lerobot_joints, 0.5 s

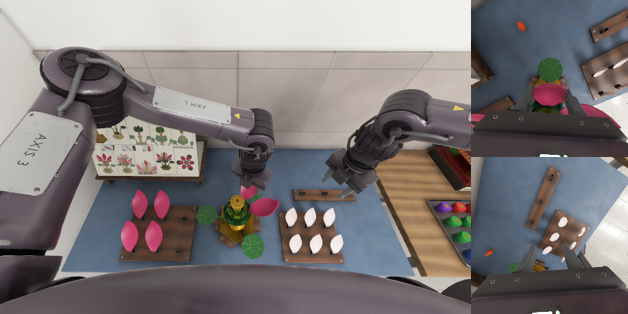R joints 124 67 -135 123 -72 4 21, 384 -301 229, 0 0 -100, -86 -51 0, 52. L joints 98 2 -114 94 -64 4 149, 413 -51 172, 3 -2 -100, -54 -84 0, 58. Torso joints 831. Base. Head 0 54. Camera 129 -3 740, 58 0 -81, 0 -100 0
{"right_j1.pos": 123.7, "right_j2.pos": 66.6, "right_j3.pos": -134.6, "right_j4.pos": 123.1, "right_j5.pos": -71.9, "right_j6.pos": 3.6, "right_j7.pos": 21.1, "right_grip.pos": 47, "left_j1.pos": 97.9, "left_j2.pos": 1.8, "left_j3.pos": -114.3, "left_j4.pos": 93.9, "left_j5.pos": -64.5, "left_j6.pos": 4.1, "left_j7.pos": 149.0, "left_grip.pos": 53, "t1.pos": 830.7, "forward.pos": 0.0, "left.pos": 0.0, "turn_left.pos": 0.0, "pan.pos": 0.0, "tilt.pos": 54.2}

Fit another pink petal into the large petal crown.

{"right_j1.pos": 123.7, "right_j2.pos": 66.6, "right_j3.pos": -134.6, "right_j4.pos": 123.1, "right_j5.pos": -71.9, "right_j6.pos": 3.6, "right_j7.pos": 21.0, "right_grip.pos": 47, "left_j1.pos": 98.3, "left_j2.pos": 2.0, "left_j3.pos": -113.8, "left_j4.pos": 94.4, "left_j5.pos": -64.9, "left_j6.pos": 4.4, "left_j7.pos": 149.3, "left_grip.pos": 65, "t1.pos": 830.7, "forward.pos": 0.0, "left.pos": 0.0, "turn_left.pos": 0.0, "pan.pos": 0.1, "tilt.pos": 54.2}
